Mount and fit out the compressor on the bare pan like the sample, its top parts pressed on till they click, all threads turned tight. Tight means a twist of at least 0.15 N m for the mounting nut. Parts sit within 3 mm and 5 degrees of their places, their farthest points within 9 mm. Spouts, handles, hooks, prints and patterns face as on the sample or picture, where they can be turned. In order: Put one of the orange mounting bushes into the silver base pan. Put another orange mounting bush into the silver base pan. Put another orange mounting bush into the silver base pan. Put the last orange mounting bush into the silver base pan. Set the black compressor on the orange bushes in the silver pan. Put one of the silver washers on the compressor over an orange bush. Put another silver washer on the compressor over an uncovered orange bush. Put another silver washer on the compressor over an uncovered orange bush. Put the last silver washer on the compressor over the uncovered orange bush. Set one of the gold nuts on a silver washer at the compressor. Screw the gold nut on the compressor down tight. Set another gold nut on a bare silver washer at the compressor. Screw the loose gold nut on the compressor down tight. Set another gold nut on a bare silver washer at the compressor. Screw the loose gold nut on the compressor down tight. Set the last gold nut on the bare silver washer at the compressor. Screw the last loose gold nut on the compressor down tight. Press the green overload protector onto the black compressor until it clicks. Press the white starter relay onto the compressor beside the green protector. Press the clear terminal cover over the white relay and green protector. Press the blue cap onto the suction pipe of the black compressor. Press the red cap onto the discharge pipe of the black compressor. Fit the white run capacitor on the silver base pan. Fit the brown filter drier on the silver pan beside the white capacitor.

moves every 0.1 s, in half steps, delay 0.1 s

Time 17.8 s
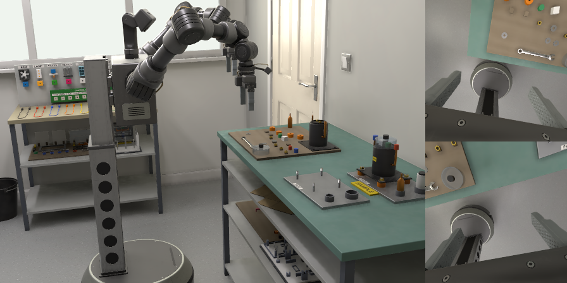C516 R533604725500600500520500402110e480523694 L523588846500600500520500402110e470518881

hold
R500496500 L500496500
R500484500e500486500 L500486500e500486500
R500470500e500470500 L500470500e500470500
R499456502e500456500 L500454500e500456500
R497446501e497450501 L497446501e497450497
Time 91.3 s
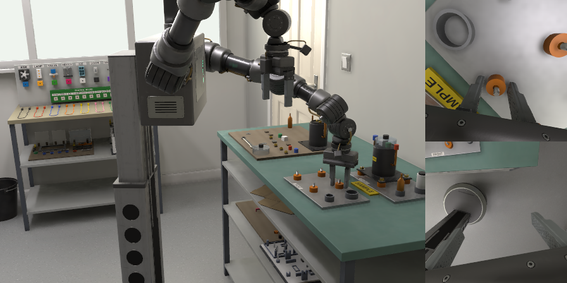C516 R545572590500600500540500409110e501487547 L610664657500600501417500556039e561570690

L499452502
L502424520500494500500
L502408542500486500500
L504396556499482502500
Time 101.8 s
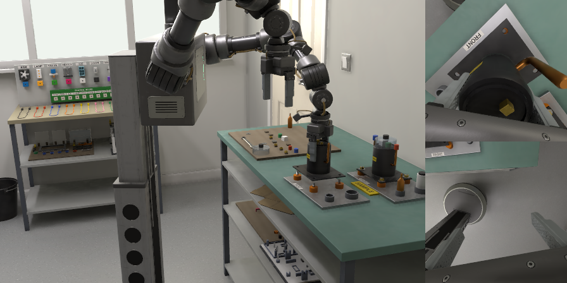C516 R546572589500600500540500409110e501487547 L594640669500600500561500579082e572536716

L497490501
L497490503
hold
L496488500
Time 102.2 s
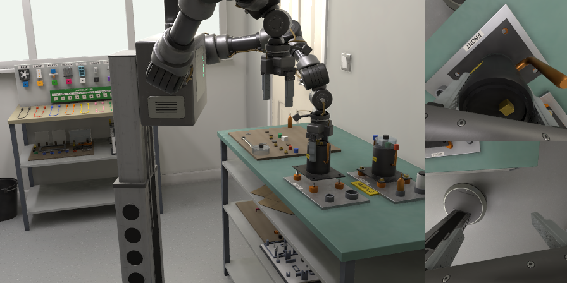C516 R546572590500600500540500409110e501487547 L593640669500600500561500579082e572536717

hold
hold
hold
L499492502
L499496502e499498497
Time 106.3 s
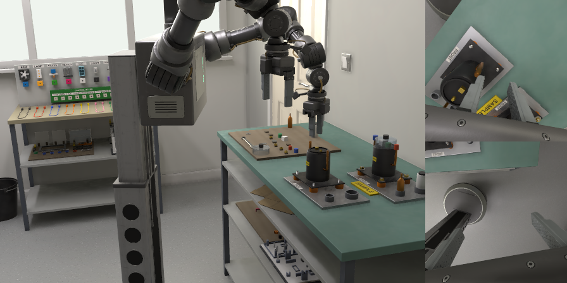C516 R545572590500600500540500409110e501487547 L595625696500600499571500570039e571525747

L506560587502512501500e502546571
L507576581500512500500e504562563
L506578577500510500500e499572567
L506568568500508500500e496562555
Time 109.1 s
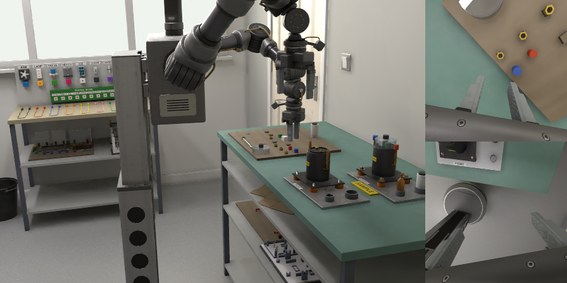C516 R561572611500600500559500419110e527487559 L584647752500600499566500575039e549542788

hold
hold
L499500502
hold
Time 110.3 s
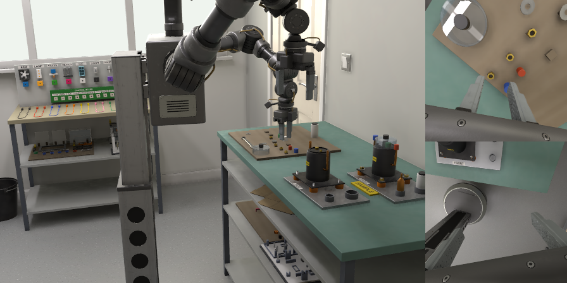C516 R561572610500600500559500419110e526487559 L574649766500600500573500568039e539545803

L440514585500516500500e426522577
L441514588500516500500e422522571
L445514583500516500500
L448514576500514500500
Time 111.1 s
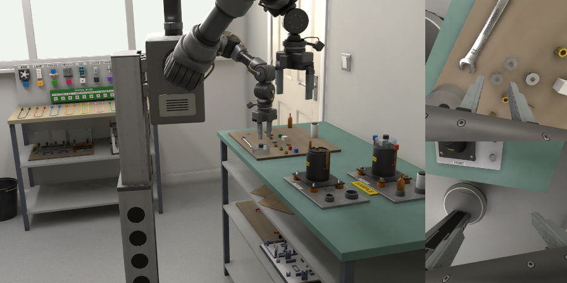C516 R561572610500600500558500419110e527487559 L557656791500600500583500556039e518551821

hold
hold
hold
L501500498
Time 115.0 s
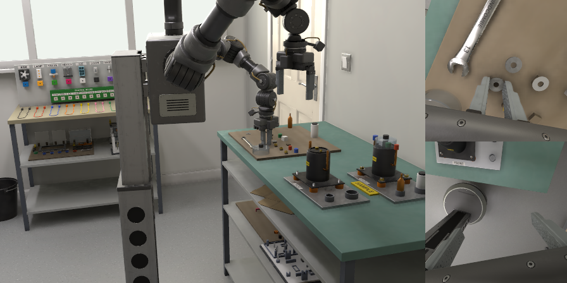C516 R561572610500600500559500419110e527486559 L559663789500600500583500556022e521556819

hold
L502476496500502500500
L506454487500506500500
L521450457500516500500
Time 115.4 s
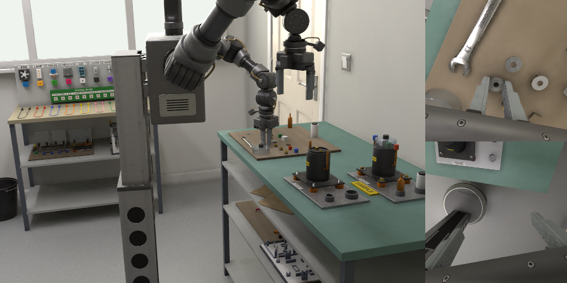C516 R561572610500600500559500419110e527486559 L559660789500600500584500555022e521553819

L533466423499528502500
L547478400499536502500
L550486393500540500500e581486428
L550492393500540500500e580490421
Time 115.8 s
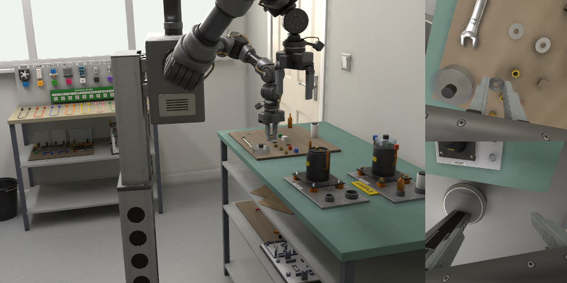C516 R561572610500600500558500419110e527486559 L566653773500600500593500537022e534551809

L548494392500540500500
L548494392500540500500
L550494393499540497500
L549494395498540499500
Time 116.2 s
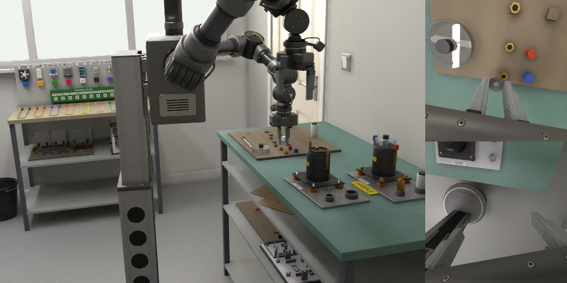C516 R561572610500600500559500419110e527486559 L576652752500600500599500510022e548550791

L548496392500540500500
L548496394500540500500
L548496394500540500500
L549494395500540500500
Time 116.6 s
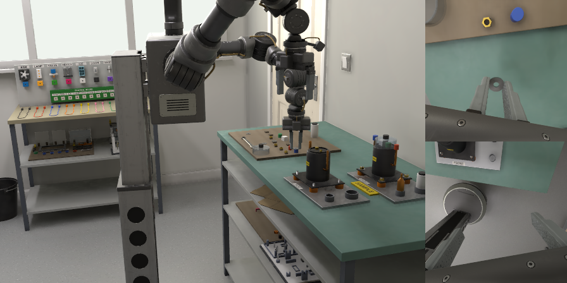C516 R561572610500600500559500419110e527486559 L586651730499600500598500482022e557550770

L548494392499540497500
L548494394499540497500
L548496394500540500500
L547496400500538500500
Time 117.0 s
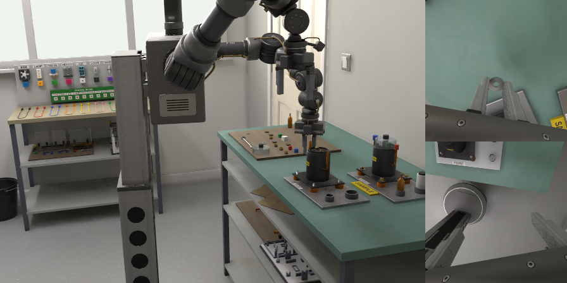C516 R561572610500600500558500419110e527486559 L596650709500600500589500455022e562551746

L543498410501534498500
L529508436499524497500
L516518463498514499500
L507516488
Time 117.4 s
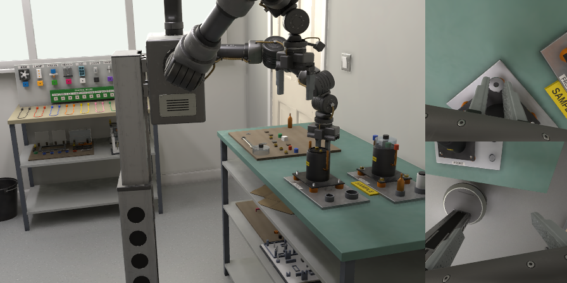C516 R561572609500600500558500419110e527486559 L604651693500600500578500437022e561554728

hold
hold
hold
hold
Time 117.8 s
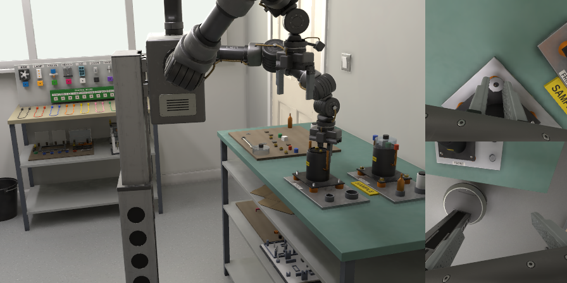C516 R561572610500600500559500419110e527486559 L604653692500600499577500437022e561555727

L499500497
L495502496
L494504493
L492504492
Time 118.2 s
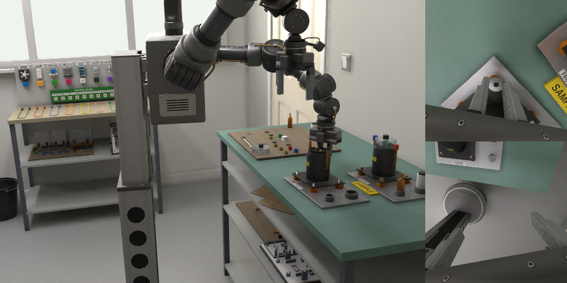C516 R561572610500600500558500419110e527486559 L604653691500600499577500437022e561555727

L493504491
L491504490
L491504490
L492504492503500499500
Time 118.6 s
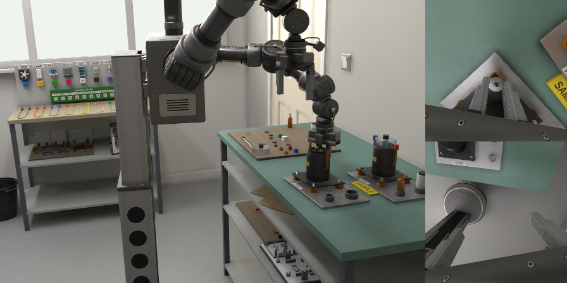C516 R561572610500600500558500419110e527486559 L602654689500600499577500437022e561555726

L494504493
L494506493
L496508494
L497510497
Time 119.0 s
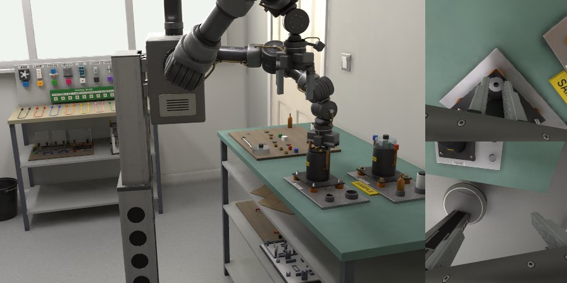C516 R561572610500600500559500419110e527486559 L601655688500600501577500437022e560556724

L498510499
L498512499
L500512500
L500512500
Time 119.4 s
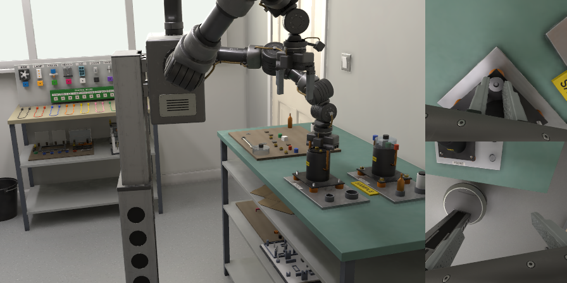C516 R561572610500600500559500419110e527486559 L601657687500600501577500437022e560558723

L499512502
L499512502
L500510500
L500500500
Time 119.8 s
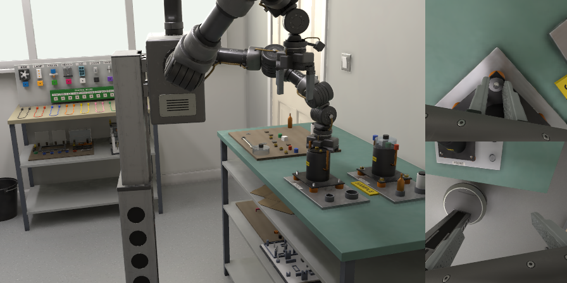C516 R561572610500600500559500419110e527486559 L601659687500600500577500436022e560559723

hold
hold
hold
hold
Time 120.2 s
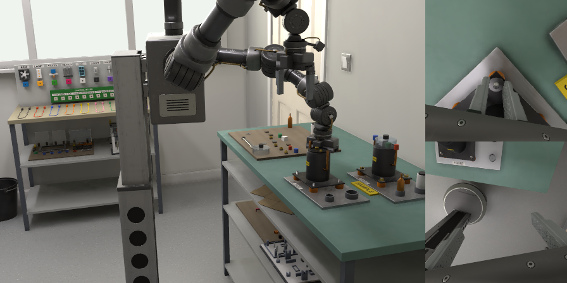C516 R561572610500600500559500419110e527486559 L601659687500600501577500437022e560559723

hold
L500500500500500500512
L500496500
L500474500
L498450504
L493434521498492499500
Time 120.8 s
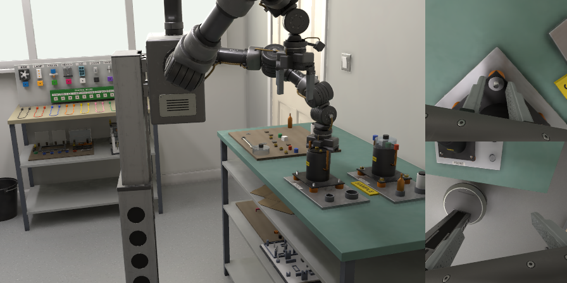C516 R561572610500600500558500419110e527486559 L601656687500600501577500437034e560556725

L483436540500484500500
L473460569500472500500
L465488587499464502505
L461504601499460502500
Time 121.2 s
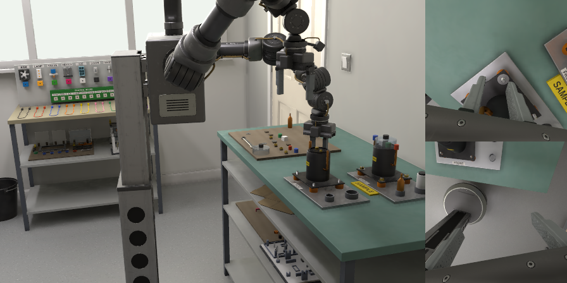C516 R561572609500600500559500419110e527486558 L597646697501600500585500448034e562548742

L461508596499462502500
L460508598500460500500
L460506598500460500500
L460506598500460500500
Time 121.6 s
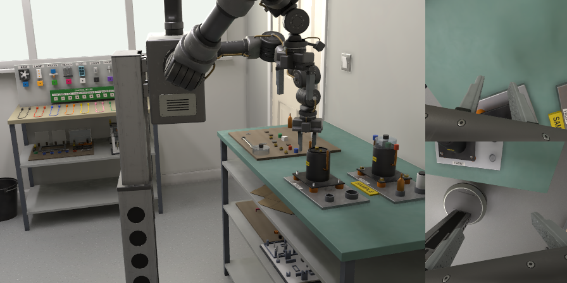C516 R561572610500600500559500419110e527486558 L589648717501600500596499473039e559549764

L461506596499460502500
L461508596499460502500
L462508595501460503500
L460508598502460501500
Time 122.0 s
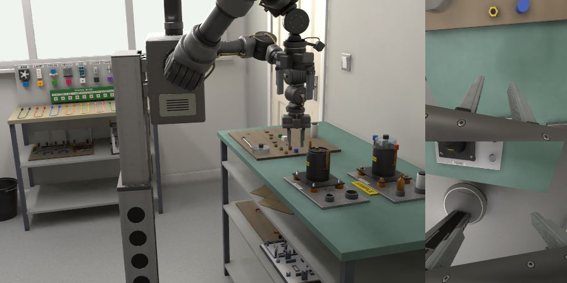C516 R561572610500600500559500419110e527486558 L581649736500600500600500501039e552550784

L461506596500460500500
L458506597500460500500
L460506598500460500500
L461506596500462500500
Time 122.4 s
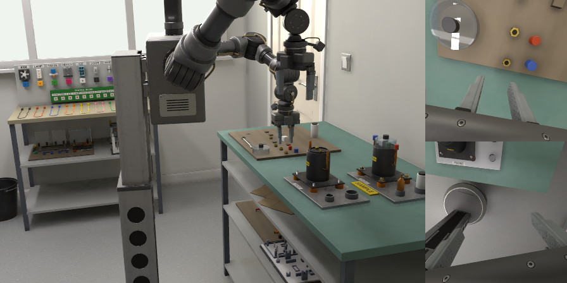C516 R561572610500600500558500419110e527486558 L573650756500600500596500529039e541551801

L461506596500460500500e437498571
L462506595502460501500
L462506595500460500500
L460508598499460502500
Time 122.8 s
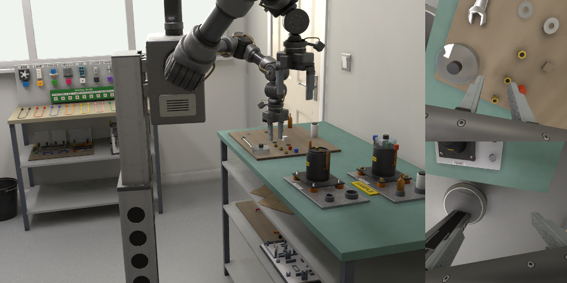C516 R561572610500600500558500419110e526487559 L566651775500600500584500554039e527552814

L460508598499460502500
L462506593500462500500
L466506584502466501500
L477516560502476501500
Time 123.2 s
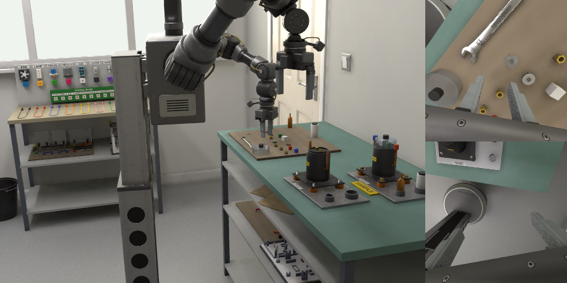C516 R561572610500600500559500419110e527487559 L558653794500600499566501575039e513553824

L487522531500486500500
L494518513
hold
hold
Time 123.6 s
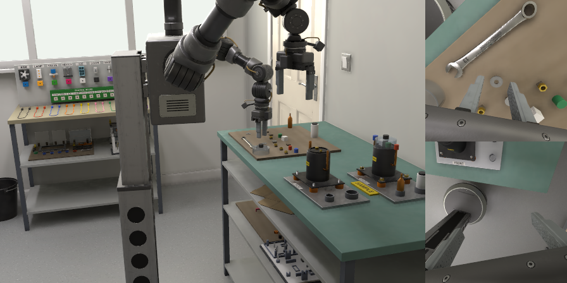C516 R561572610500600500558500419110e527487559 L555656801500600499559501581039e510554825

hold
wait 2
L503504499
L505508498503500499500
L505510498e511498494
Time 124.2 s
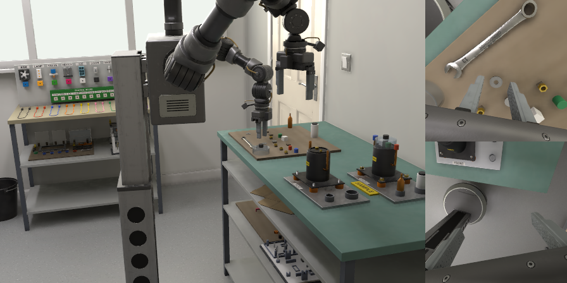C516 R561572610500600500559500419110e527487559 L556657800500600500559500580039e511555825

L503510497
L505510498
L503510497
L506508496
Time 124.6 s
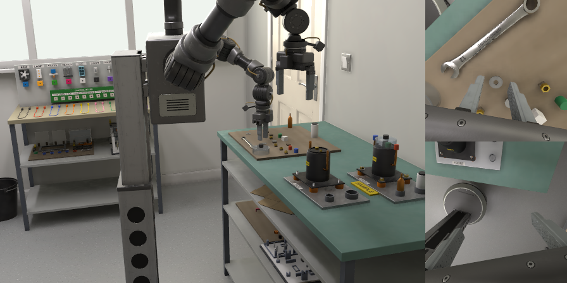C516 R561572610500600500559500419110e527486559 L557659800500600500559499580039e513555824

L504510495
L505510498
L504510500
L504510500
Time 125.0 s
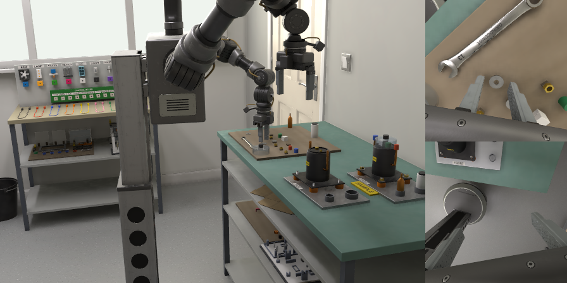C516 R561572610500600500559500419110e527486559 L558661799500600500559500580039e514556823

L502510496
L501510498
L500510500
L500512500
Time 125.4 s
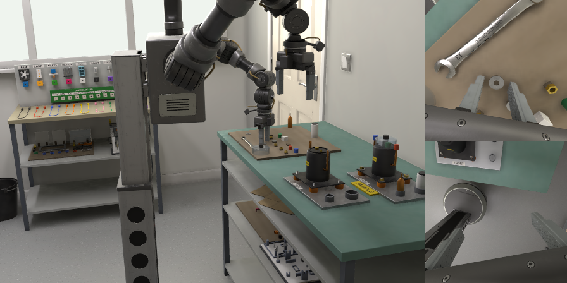C516 R561572610500600500558500419110e527486559 L558663799500600500559500580039e515557823

L500512500
L500510500
L500500500
hold
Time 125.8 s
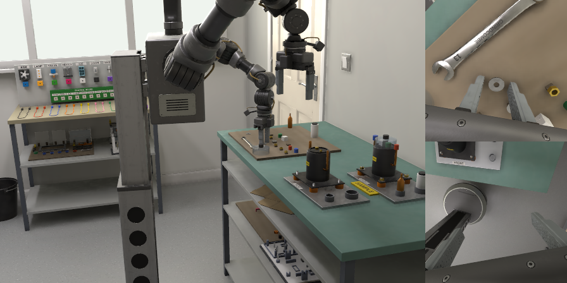C516 R561572610500600500559500419110e527486559 L558664799500600500559500580039e515558822

hold
hold
hold
hold
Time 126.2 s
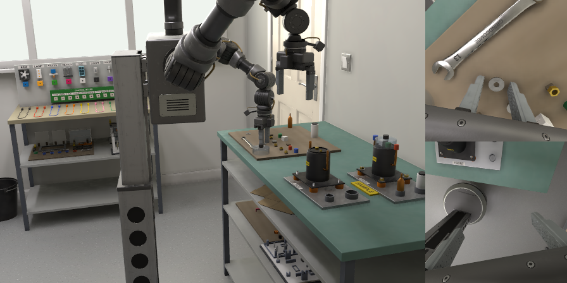C516 R561572610500600500558500419110e527486559 L558664799500600500559500580039e515558822

L500500500500500500480
hold
hold
hold
hold
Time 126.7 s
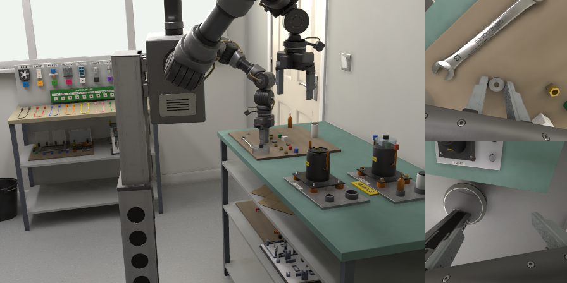C516 R561572610500600500558500419110e527486559 L558664799500600500559500580023e515558822

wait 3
L500496500
L500490500
hold
hold
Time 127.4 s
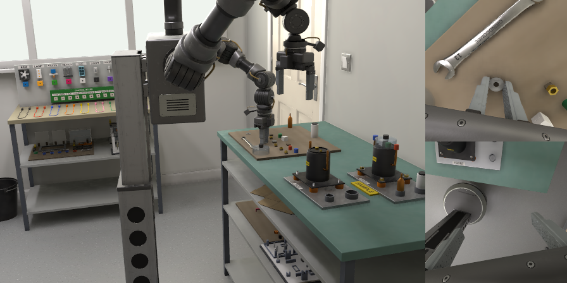C516 R561572610500600500559500419110e527486559 L558663799500600500559500580023e514557823

L500500500499500502500
L500500500
hold
hold
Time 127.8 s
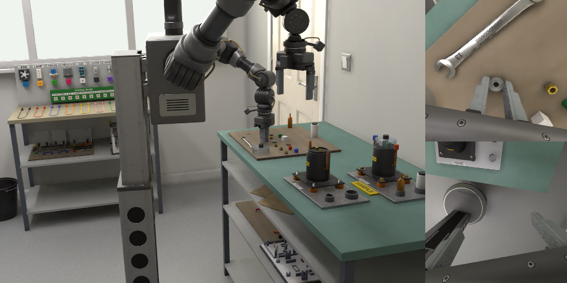C516 R561572610500600500559500419110e527486559 L558663799500600500559500580023e515557823

L499476497
L501454487500498500500
L505450452500496500500
L509462417500494500500
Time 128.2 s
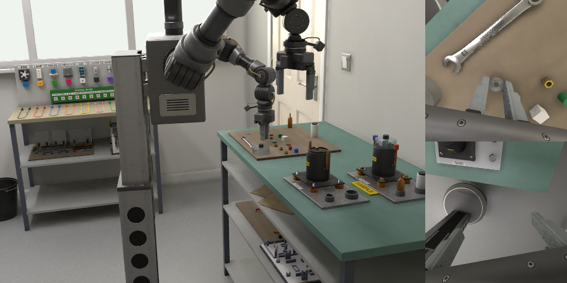C516 R561572610500600500559500419110e527486559 L558656796500600500558500581023e515554823

L513470393500492500500
L516474387500490500500
L515478383500490500500e570490447
L512482385499492502500
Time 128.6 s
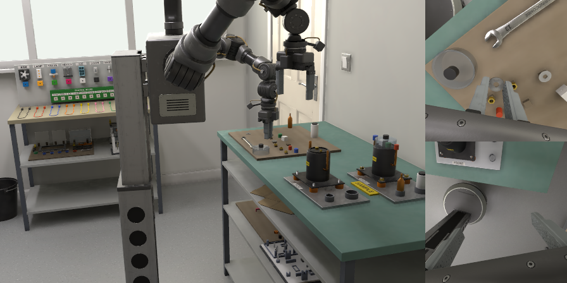C516 R561572610500600500558500419110e527486559 L561651774500600500553500585023e527553815

L512490385499492502500
L513496384500490500500
L514500382500490500500
L515500383500490500500
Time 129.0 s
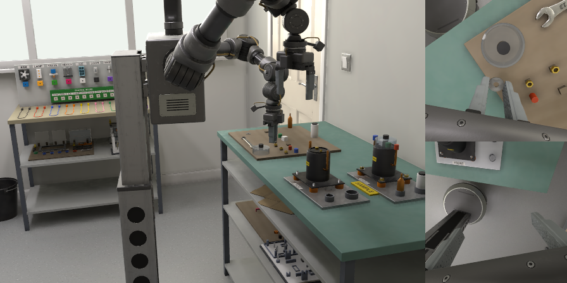C516 R561572610500600500559500419110e527486559 L564649750500600500548500588023e541554800

L515500384500492500500e564504406
Re500500500 L515500384498492499500
L512498385498492499500
L513498384498490499500
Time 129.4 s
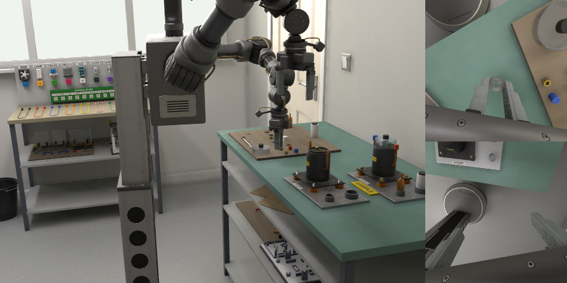C516 R561572610500600500559500419110e527486559 L567649727500600500542500591023e553555780

L512504385500490500500e541498389
L515500384500490500500e536490381
Re500500500 L515498384500492500500e528492384
L512498385500492500500
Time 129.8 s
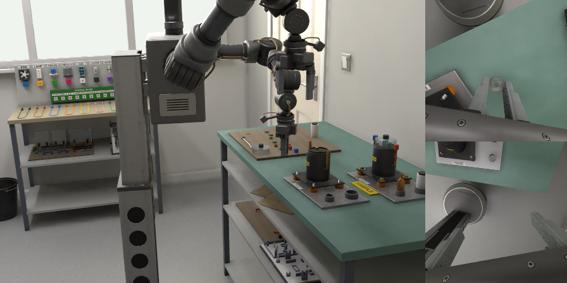C516 R561572610500600500558500419110e527486559 L570649704499600500536500593023e560554757

L512502392500492500500
L513498399499492497500
L508512431499494497500
L504520460
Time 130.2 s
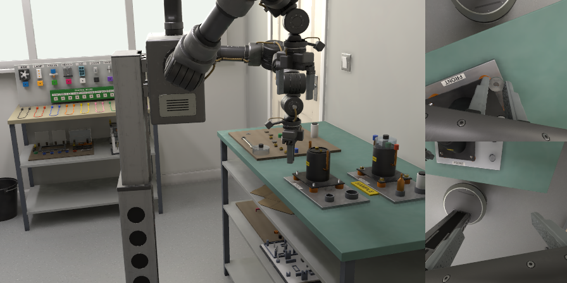C516 R561572610500600500559500419110e527486559 L572650684500600500531500595023e562556738

L504518486500498500500
hold
hold
hold
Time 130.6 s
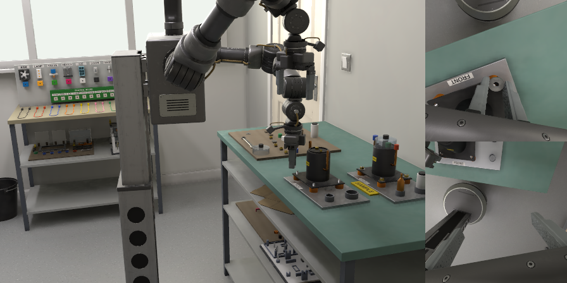C516 R561572610500600500559500419110e527486559 L572653682500600500530500595023e561558736

hold
L500500500
L505502498
L508504497
L510504498
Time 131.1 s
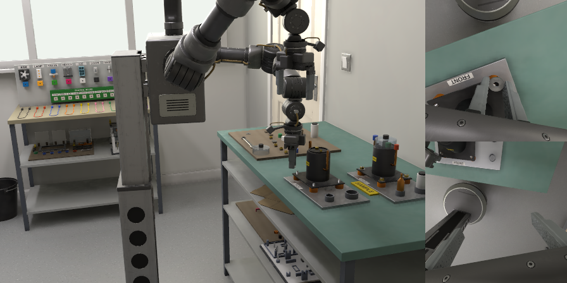C516 R561572610500600500558500419110e527486559 L573653682500600500531500595023e561558735

L511504496
L511504496
L511504496
L510502498
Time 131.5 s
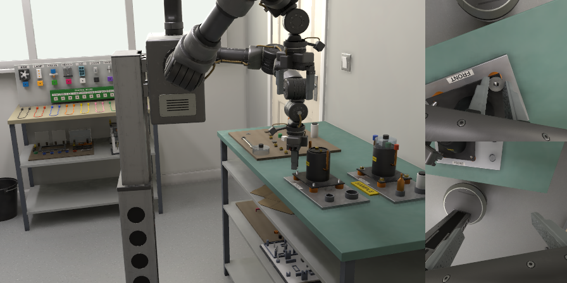C516 R561572610500600500558500419110e527486559 L575654681500600500530500595023e561559734

L510504498
L508506497
L505508498
L503510499
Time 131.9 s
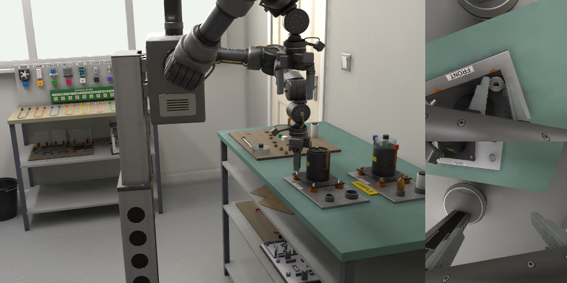C516 R561572610500600500559500419110e527486559 L577655681500600500531500595023e561560733

L502512501
L500512500
L500510500
L498510499
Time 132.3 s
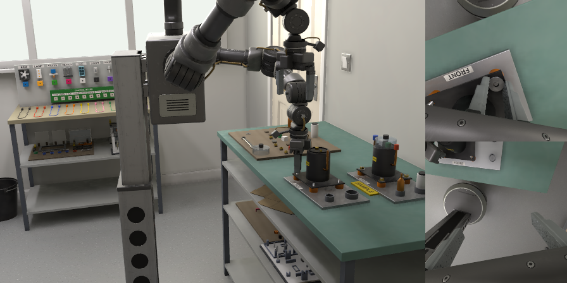C516 R561572610500600500559500419110e527486559 L577657681500600500531500595023e561561732

L499512502
L499512502
L500512500
L500510500
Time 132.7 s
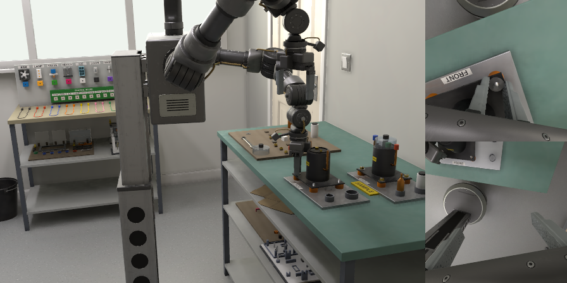C516 R561572610500600500559500419110e527486559 L577659681500600500530500595023e561563732

L500500500
hold
hold
hold
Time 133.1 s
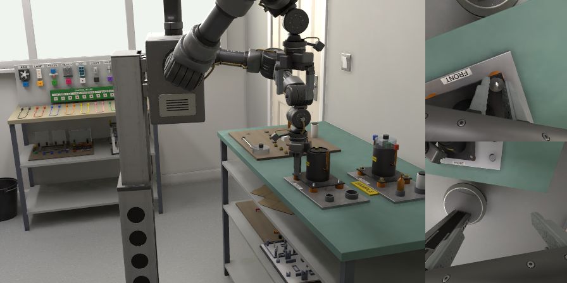C516 R561572610500600500559500419110e527486559 L577659681500600500531500595022e561563732

hold
hold
L500500500500500500513
L500496500
